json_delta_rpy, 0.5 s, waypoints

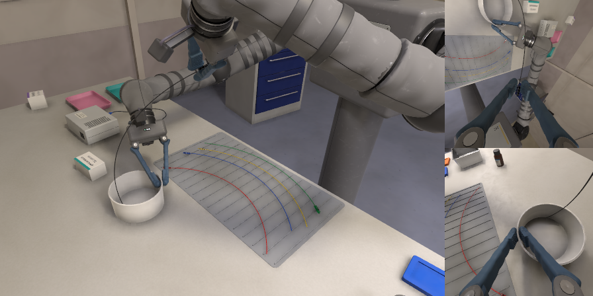R 679 -28 54, 4 73 -68, 100 -5 0, 2. L 588 40 363, -16 -68 -71, 18 -73 66, 8. Camera 819 574 567, -39 -73 -56, -88 47 1

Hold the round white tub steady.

{"right": {"position": {"x": 0.0, "y": 0.0, "z": 0.1}, "grip": 0.00}, "left": {"position": {"x": 11.9, "y": 6.9, "z": -28.7}, "rotation": {"roll": -2.2, "pitch": 32.4, "yaw": 17.2}, "grip": 0.00}}
